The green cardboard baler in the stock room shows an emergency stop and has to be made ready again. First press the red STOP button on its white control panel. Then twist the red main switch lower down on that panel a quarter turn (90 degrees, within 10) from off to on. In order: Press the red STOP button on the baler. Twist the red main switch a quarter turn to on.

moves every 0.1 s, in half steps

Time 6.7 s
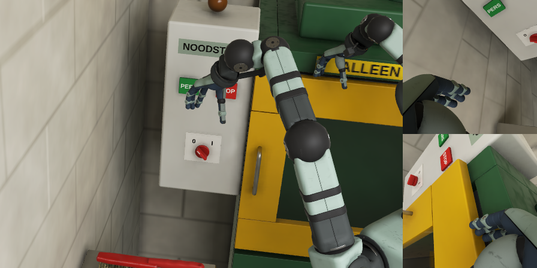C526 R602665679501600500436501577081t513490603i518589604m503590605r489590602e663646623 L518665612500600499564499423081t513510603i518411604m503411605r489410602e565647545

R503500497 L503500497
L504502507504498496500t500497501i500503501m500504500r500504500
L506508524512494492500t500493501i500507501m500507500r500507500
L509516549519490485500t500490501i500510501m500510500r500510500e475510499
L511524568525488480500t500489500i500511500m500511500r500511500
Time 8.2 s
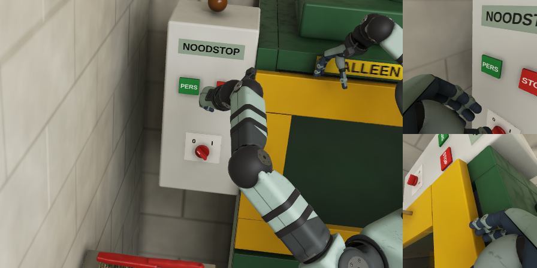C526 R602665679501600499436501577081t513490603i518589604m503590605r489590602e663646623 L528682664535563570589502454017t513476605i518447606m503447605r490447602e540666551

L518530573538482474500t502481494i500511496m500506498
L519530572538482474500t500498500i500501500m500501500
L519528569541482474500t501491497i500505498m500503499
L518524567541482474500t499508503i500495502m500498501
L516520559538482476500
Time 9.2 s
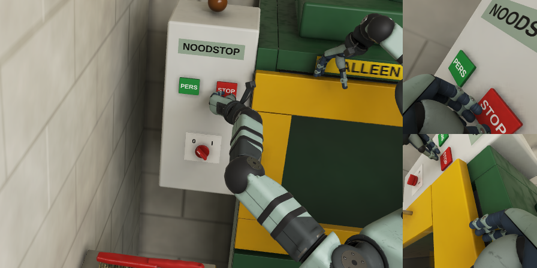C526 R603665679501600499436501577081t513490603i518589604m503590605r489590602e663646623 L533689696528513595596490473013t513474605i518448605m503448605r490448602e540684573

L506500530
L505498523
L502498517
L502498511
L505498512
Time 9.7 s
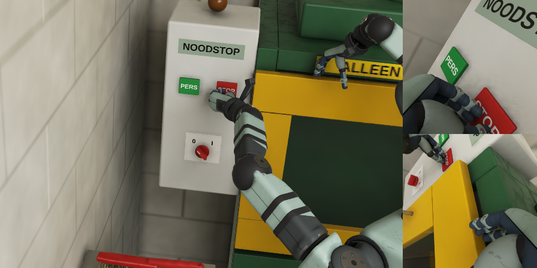C526 R602665678501600500436501577081t513490603i518589604m503590605r489590602e663646623 L533690700528513595596490473012t513474605i517451604m503448605r490448602e545686579

Li501496501
R503502503 Li501494502
Li501492502
Li501491503r500499500
L510498499501502499500t500504500i501486503m500495501r500496500
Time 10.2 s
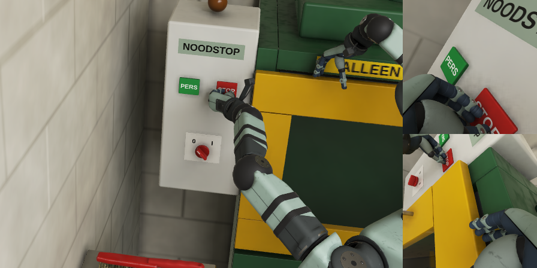C526 R602665678501600500436501577081t513490603i518589604m503590605r489590602e663646623 L533690700528513595596490473011t513474605i517452604m503448605r490447602e545686579

L506500486499502496500t500507500i501480502m500491500r500493500
R506500503 L497510470498500491500t500510500i501476501m500489500r500490500e470506473
L488524454495500488500t500511500i500476499m500489500r500489500
L479546444495500486500m500493500
R499498493 L473562441494500481500t500505500i499501500
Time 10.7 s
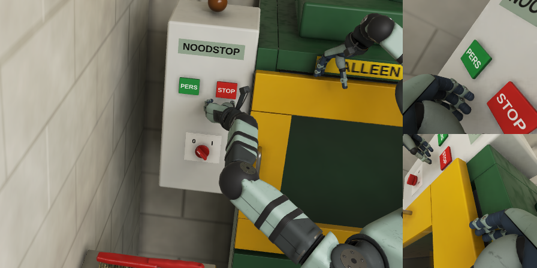C526 R603665679501600499436501577081t513490603i518589604m503590605r489590602e663646623 L531697692529513595594480474046t512486605i518423605m503434605r489434602e537687571

L469580448492500480500i500509501
L468588462494502478500
L470594476494502478500i500506500
L472594485491500478500
R501500499 L475596493491500478500
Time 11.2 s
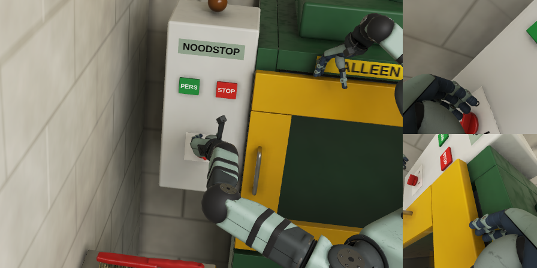C526 R602665679501600499436501577081t513490603i518589604m503590605r489590602e663646623 L523718684532513594589462475042t512488605i518433606m503433605r489433602e528697563

L473596500492500480500
L478588509494500481500
L485574513495500483500
L494556517496500487500
L499538520498500491500
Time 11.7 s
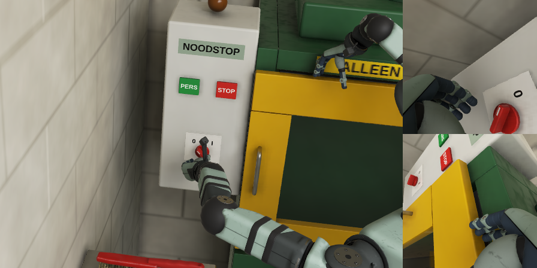C526 R602665679501600499436501577081t513490603i518589604m503590605r489590602e663646623 L518740687534513593581446478042t512488605i518434605m503433605r489433602e528708567

L502520514499500496500
hold
hold
L502496496500500500500
hold
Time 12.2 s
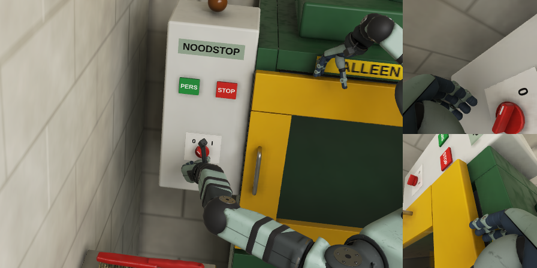C526 R602665679501600499436501577081t513490603i518589604m503590605r489590602e663646623 L518742689534513593580445478042t512488605i518434605m503433605r489433602e530709570

R503500497 L503498503t500498500i500502500m500502500r500502500
L505498523t500495500i500505500m500505500r500505500
L508498541499500499500i500505500r500505500
L509496546t500495500i500505500m500505500r500505500
L508496539500500500500t500496500i500505500m500505500r500505500
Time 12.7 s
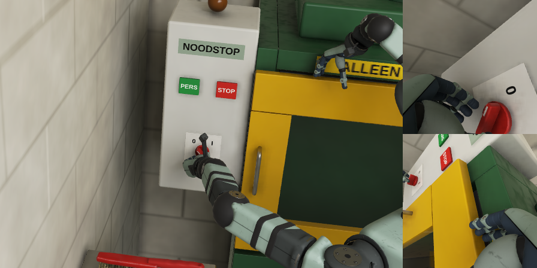C526 R602665679501600499436501577081t513490603i518589604m503590605r489590602e663646623 L519742697534513593580444478031t513483605i518439605m503439605r490439602e536710577

L506498524t500496500i500505500m500505500r500505500
L502500511t500496500i500506500m500505500r500505500
L504498504t500495500i500505500m500505500r500505500
R501500499 L507496505t500495500i500505500m500505500r500505500
Lt500495500i500505500m500505500r500505500
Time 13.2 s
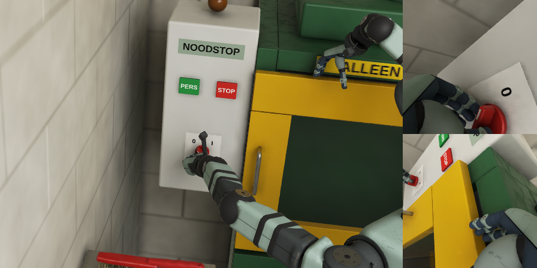C526 R602665678501600500436501577081t513490603i518589604m503590605r489590602e663646623 L519742699534513593580444478018t513477605i517447605m504446605r490446602e540711581

Lt500495500i500504500m500505500r500506500
Lt500500499i500504500m500505500r500506500
L507496502501500504500t500501500i501504501m500505500r500506500
L507498502501500516500i501504501m500505500r500506500
L507496502504502531500m500505500r500505500
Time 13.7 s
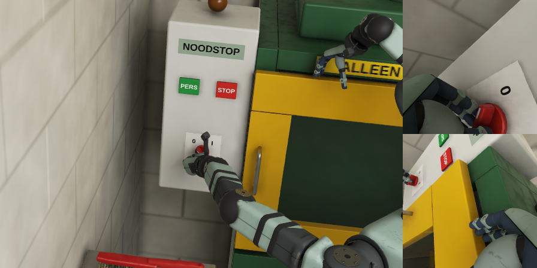C526 R602665678501600499436501577081t513490603i518589604m503590605r489590602e663646623 L519743699533515593584450479011t513477605i518454606m504454606r489455603e539711581

L508494503506502551500t500497499i500501499m500501499r500504500
L511494503507502564500t500488497i499505498m500501499r500503500
L511494503508502571500t501479494i499509496m500503498e505508506
L511494503508502574500t500476492i499513495m500504498e509512510
L511498503508500574500t500479492i499514494
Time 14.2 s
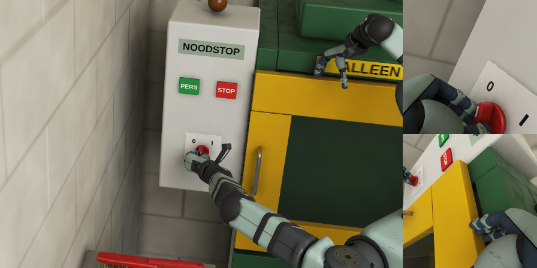C526 R602665678501600500436501577081t513490603i518589604m503590605r489590602e663646623 L519742699521526594597506476005t514473604i517453606m503457604r489459603e539711581

L511498503508500571500t501479492i499515494m500504498r500502500
L508500503506500573500
L507502502506500573500i502517493
L507504502506502573500
L508504503507502570500t499480493i502516494
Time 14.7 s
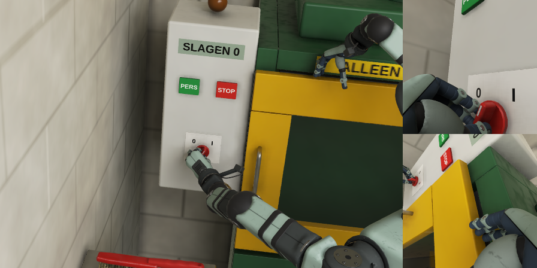C526 R602665678501600499436501577081t513490603i518589604m503590605r489590602e663646623 L518742699504527596574564479005t515473604i521455606m503457604r489460603e544714586

L511502503505502563500t498479492i496514494r501503498
L514504504503502551500
L513506502502500538500
L510504502503500527500t500480492i501516493m501505498
L507504502501502516500
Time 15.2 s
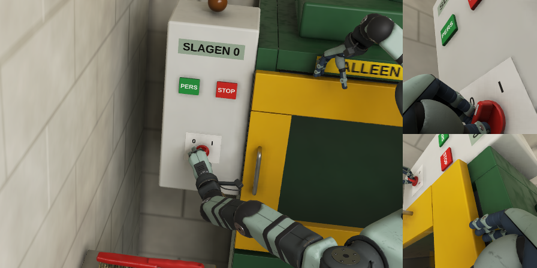C526 R602665678501600499436501577081t513490603i518589604m503590605r489590602e663646623 L519741699494523597546587482004t514472604i514454606m503457604r490461602e550723589

L507504502
Lt497481493i502515494
hold
Lt497486495i500511496m500503498r500501500
L515502502t497495499i495504499m500500499r500499501
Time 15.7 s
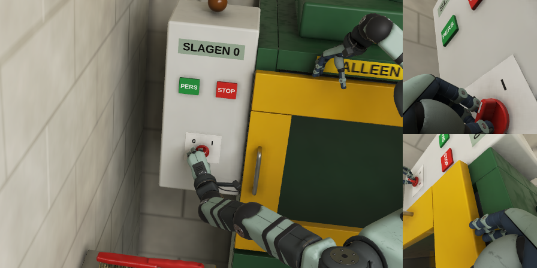C526 R602665678501600500436501577081t513490603i518589604m503590605r489590602e663646623 L518742699494523597545587482004t518473605i522454606m504459604r490463601e550724589

L516502499t497499500i494499500m500498501r500498501
L512502495t498500500m500498501r500498500
L509502492t499501499i499500499m500499500r500498500
L506502483i499500499m500499499r500498500
L504500472t500504500i499499499m500497499r500496500
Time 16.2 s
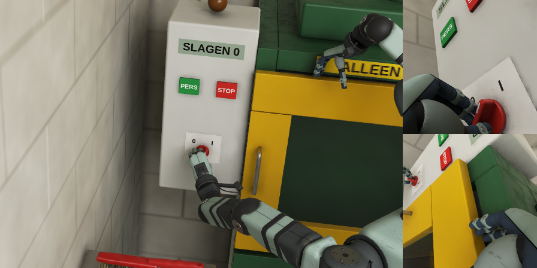C526 R602665679501600499436501577081t513490603i518589604m503590605r489590602e663646623 L519742698495523597545588481010t515474604i516449607m503453605r490458603e549721589

R506498495 L502500455t499506500i499494498m500491499r500493500
L499500442t499509500i501489497m500486499r500485499
L493498430t498510500i502487497m500485500r500484500
L492498426t498511500i502488500m500488501r500483500
L493500430t499512500i501490501m500490501r500484500
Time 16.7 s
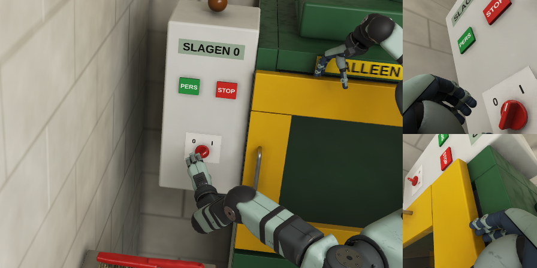C526 R603665679501600499436501577081t513490603i518589604m503590605r489590602e663646623 L518742684495524597545587481036t513485604i517436604m503437604r490441602e542710584

L494500440t499512500i501491501m500490501r500486500
L498498456t500512500i501491500m500489500r500487500
R503500497 L497498470t500512500i501490500m500489500r500488500
L499498484t500512500i500489501m500489500r500488500
Lt500511499i500491501m500489500r500489500
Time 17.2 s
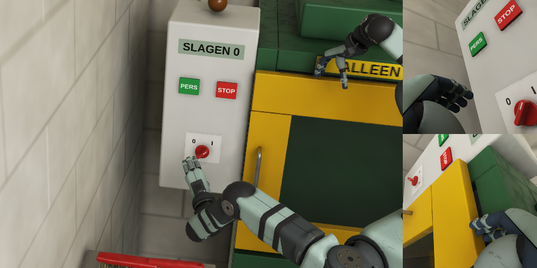C526 R603665679501600499436501577081t513490603i518589604m503590605r489590602e663646623 L517742674495524597545587481070t513503604i518420605m503421605r490420602e540705582

Li500491499m500489500r500490500
Li500494499
hold
hold
L504496496
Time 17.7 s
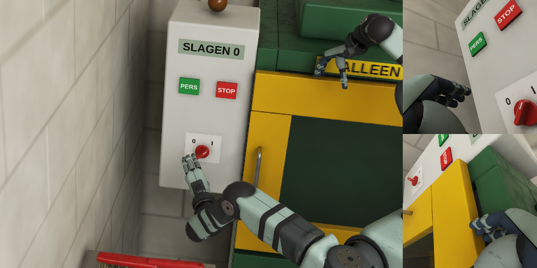C526 R603665679501600499436501577081t513490603i518589604m503590605r489590602e663646623 L517742674495524597545587481081t512510603i518412605m503410605r490410602e540706582

hold
hold
L502498496
hold
hold
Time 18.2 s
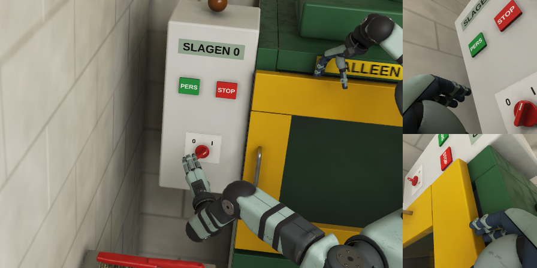C526 R603665679501600499436501577081t513490603i518589604m503590605r489590602e663646623 L517742674495524597545587481081t512510603i518413605m503410605r490410602e540705582

hold
hold
hold
hold
hold
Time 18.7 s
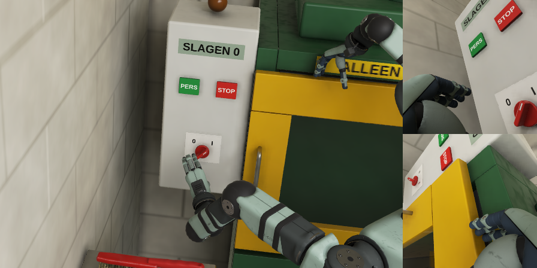C526 R603665679501600499436501577081t513490603i518589604m503590605r489590602e663646623 L517742674495524597545587481081t512510603i518413605m503410605r490410602e540705582

done
